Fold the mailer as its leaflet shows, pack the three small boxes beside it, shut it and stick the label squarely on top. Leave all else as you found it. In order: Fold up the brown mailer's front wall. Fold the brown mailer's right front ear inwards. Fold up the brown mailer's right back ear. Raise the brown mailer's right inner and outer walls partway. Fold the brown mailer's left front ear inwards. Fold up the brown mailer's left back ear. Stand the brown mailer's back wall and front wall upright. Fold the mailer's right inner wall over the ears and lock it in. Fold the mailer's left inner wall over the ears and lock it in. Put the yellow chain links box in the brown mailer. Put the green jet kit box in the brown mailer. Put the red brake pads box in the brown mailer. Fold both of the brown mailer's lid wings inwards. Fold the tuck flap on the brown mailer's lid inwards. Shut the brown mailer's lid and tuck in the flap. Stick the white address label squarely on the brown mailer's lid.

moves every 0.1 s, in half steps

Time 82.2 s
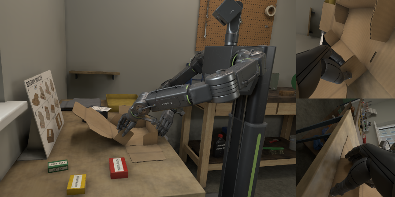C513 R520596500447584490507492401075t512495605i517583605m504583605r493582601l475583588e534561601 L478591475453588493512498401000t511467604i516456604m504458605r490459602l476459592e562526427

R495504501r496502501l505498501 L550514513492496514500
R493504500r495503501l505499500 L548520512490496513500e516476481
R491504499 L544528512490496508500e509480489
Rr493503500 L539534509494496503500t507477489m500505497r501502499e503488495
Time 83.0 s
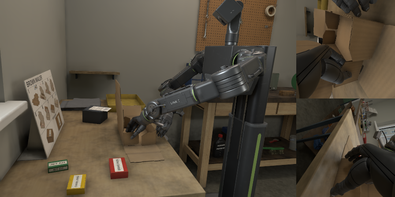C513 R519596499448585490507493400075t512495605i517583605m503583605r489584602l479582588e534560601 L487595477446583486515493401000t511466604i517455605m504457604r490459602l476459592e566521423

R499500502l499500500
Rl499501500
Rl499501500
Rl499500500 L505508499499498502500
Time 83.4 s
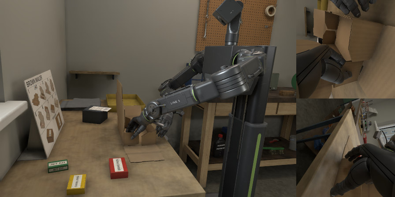C513 R519597499448585490506493400075t512495605i517583605m503583605r488585602l478583588e534560601 L487595477446583486515493401000t512466604i518455605m504457604r490459602l476459592e566521423

Rr497500499l499501500 L511514497498496515500t506480491i499510496m500505498r500502499e521530492
Rr498500499 L517522494498492531500t506481492i499509496r500501499
L519530495495494544500t506482492
L516534493495494548500m501504498
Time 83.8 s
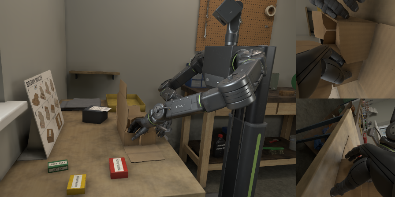C513 R519597500448585491506493400075t512495605i517583605m503583605r487583602l477583588e534560601 L488596477434573484519495402000t511466604i517455605m503457605r489458602l476459592e571528421

R499498506500494500500r499501500 L511540493494496543500t507483493
R498498511500486500500 L510546492493498531500t503484494m501505498r501502499
R500500512500486500500r500501500 L507540492493498519500l501501499
hold
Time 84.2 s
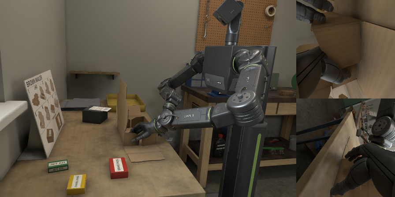C513 R519596501449585488512493401075t512495605i517583605m503583605r487584602l477583588e533559603 L489599477423561481520495402000t509466603i516455605m504456605r490457602l475458592e581542422

Rr502500500 L505526491
Rr502499500
Li501509497r500502499
hold
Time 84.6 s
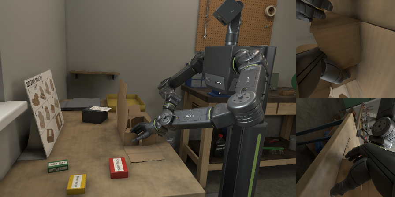C513 R519597501449585487513493401075t512495605i517583605m503583605r489584602l477583588e532558603 L489599477423561481520495402000t509466603i518454605m504456606r490456602l475458592e581542422

hold
hold
hold
R500500496
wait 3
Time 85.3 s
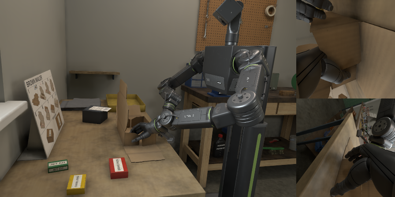C513 R519597501449585487513493401075t512495605i517583605m503583605r489584602l477583588e532558603 L489599477423561481520495402000t509466603i519454605m504456606r489456602l475458592e581542422

hold
R502456529
R499416562e480448562
R484390598498504496500
R467392620496512491500
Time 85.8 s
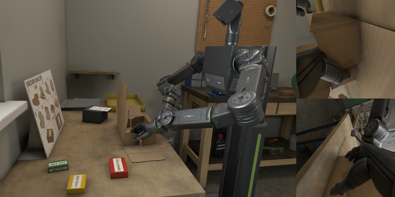C513 R518588508449585487512492401075t512495605i517583605m503583605r489584602l477583588e530553610 L489599477423561481520495402000t509466603i519454605m504455606r489456602l475458592e581542422

R452408634492526479500
R443422641487540467500
R437436644483552458500
R431448645481556454500
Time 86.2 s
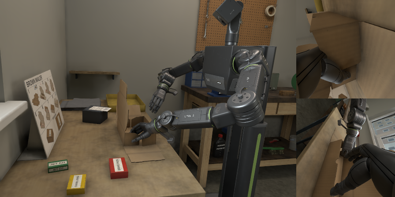C513 R511575529459591489494486401075t512495605i517583605m503583605r489584602l477583588e534540630 L489599477423561481520495402000t509466603i519454605m504456606r489456602l475458592e581542422

R424462645480558451500
R420474643480558451500
R417490641480560451500
R416506639479560453500
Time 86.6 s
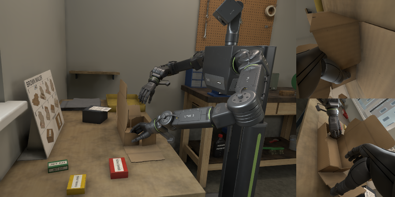C513 R500571551481597489461482410075t512495605i517583605m503583605r489583602l477583588e544528646 L489599477423561481520495402000t509466603i519454605m504456606r489456602l475458592e581542422

R415526633479560453500
R414548626481558454500
R421576607481558454500
R432600585481558454500e497516494
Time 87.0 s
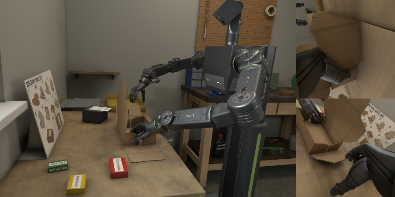C513 R487576571501598480431487429075t512495605i517583605m503583605r489583602l477583588e550524651 L489599477423561481520495402000t509466603i519454605m504456606r489456602l475458592e581542422

R454604552484550460500
R473594522488538470500
R490566501494524483500
hold
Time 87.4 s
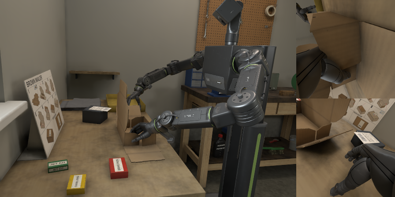C513 R482591577514595471415496447075t512495605i517583605m503583605r489583602l477583588e548528649 L489599477423561481520495402000t509466603i519454605m504456606r489456602l475458592e581542422

hold
R500504496501502498500
hold
hold
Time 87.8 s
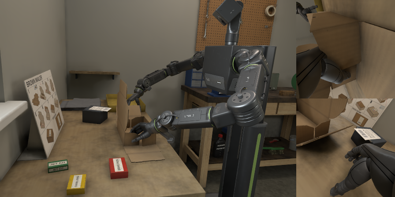C513 R482593577514594470414497449075t512495605i517583605m503583605r489583602l477583588e548529648 L489599477423561481520495402000t509466603i519454605m504456606r489456602l475458592e581542422

hold
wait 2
R505494473495496501500
R507490448488494500500
R510486427481492501500
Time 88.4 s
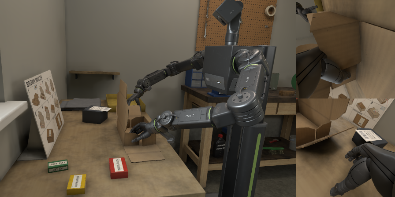C513 R482592574515594469415496448075t512495605i517583605m503583605r489583602l477583588e547530648 L489599477423561481520495402000t509466603i519454605m504456606r489456602l475458592e581542422

R511484418479490500500
R513484415478490501500
R512482417480488502500
R508484423485476510500
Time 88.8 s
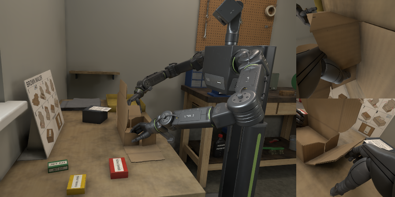C513 R484590562516590459417490445075t512495605i517583605m503583605r489583602l477583588e545533644 L489599477423561481520495402000t509466603i519454605m504456606r489456602l475458592e581542422

R504486433491464516500
R502484441495452525500
R501482443497444528500
R499480442501440533500
